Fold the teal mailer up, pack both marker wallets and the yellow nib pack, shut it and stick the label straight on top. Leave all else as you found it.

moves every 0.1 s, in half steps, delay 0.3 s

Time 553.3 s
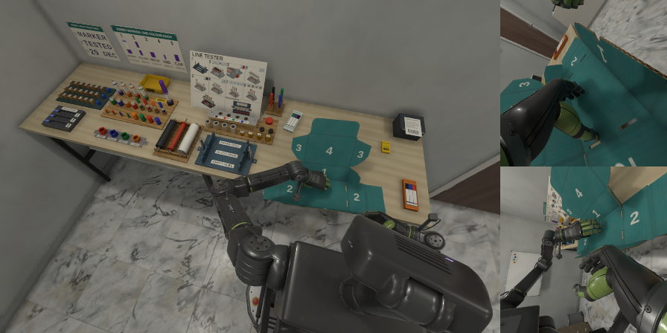C560 R603710307403487481477543587034t515522625i521570626m504570625r488571622l472573609e637724223 L570741359508596527402503520088t515505624i521403626m504402625r487401622l472402606e472695331

R500500521530480489500
R500502521530480489500
R501504525530480489500
R502504529531480491500 Li501502501
R505502530531480491500
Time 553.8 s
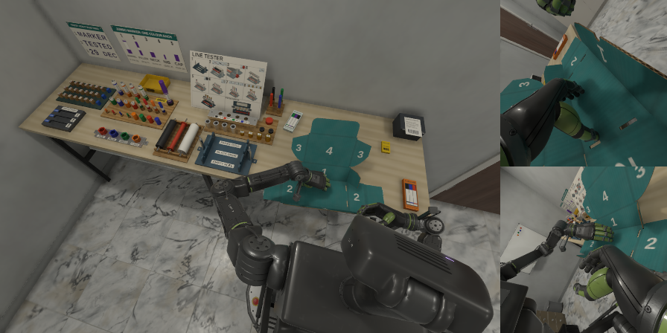C560 R603709310408505461463520591033t515523625i521570625m504570626r488571622l472573609e640725236 L570741359508596527402502520088t515505624i521402625m504402625r487401622l472402606e472694331

R506500532530480489500e525482553 Li501501501
R507498536530480489500e530476551 Li501501500
R509496537533480490500e525474555
R510496539533480490500e527468553 Lt508488502
R511496536530480489500e528466550
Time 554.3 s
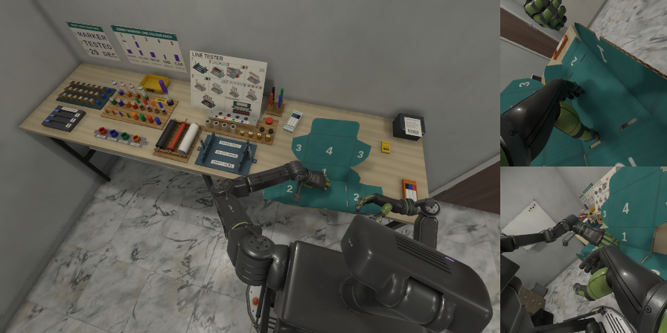C560 R604711317419527449446498584033t515523625i521570625m504570626r488571622l472573609e644722251 L570741359508596527402502520087t515505624i521403626m504402625r487401622l472402606e472694331

R511496536530480489500e527462548
R510496539533480490500e521462548
R510498539531482491500e520460546
R509502537530480489500e512464545 Lt507488502i500501500
R508502539532480488500e506466546
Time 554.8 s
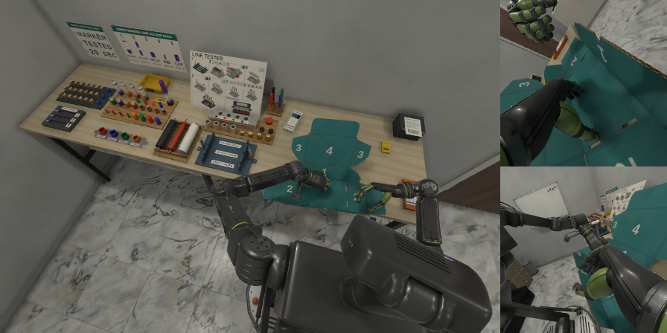C560 R608711326433551445429480568033t515523625i521570625m504570626r488571622l472573609e651713266 L570741359508596527402502520088t515505624i521402625m504402625r487401622l472402606e472695331

R506502540533480490500e505464544 Li500500501
R509506541533480490500e501466544 Lt507488502
R509508541533480490500
R508510539530480489500e493470540 Lt507489502i501500500
R508510539530480489500e500462535 Li501499499
